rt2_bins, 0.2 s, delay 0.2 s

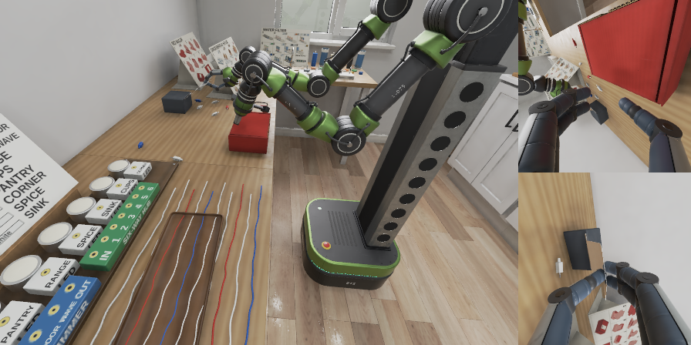R 818 -249 149, 96 -2 -27, 27 -1 96, 0, tips 0 -6 145, 12 6 147, -12 7 146. L 610 80 156, 21 -78 -59, 27 62 -73, 40, tips 0 29 145, 12 -28 147, -12 -28 146. Base. Camera 493 890 506, 4 -79 -62, -100 -8 4

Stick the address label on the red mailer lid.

0 128 128 128 128 129 128 255 128 128 128 128 128 128 128 128 128 128 128 128 128 128 128 175 128 128 128 128 128 128 128 128 128 128 128 128
